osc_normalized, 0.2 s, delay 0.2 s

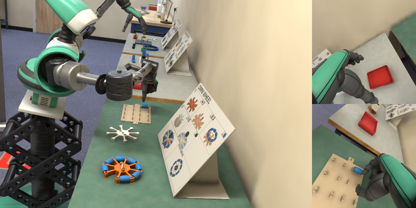R 457 -21 85, -1 0 -100, 28 96 -1, 21, tips 15 22 124, 15 72 126, 6 44 74, -10 40 66, -21 39 60. L 420 329 348, 0 0 -100, -100 0 0, 96, tips 15 12 123, 21 -106 124, 4 -106 125, -13 -107 122, -28 -104 102. Base. Camera 171 -1469 663, 22 90 -38, 97 -18 13

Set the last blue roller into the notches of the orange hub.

[0.011, 0.033, -0.083, 0.005, 0.013, 0.015, 0.58, 0.000, 0.000, 0.000, 0.000, 0.000, 0.000, 0.000, 0.000, 0.000, 0.000, 0.000, 0.000, 0.000, 0.000, 0.000, 0.000, 0.000, 0.000, 0.000, 0.000, 0.000, -1.00, 0.000, 0.000, 0.000, 0.000, 0.000, 0.000, 0.000, 0.000, 0.000, 0.000, 0.000, 0.000, 0.000, 0.000, 0.000, 0.000, 0.000, 0.000]
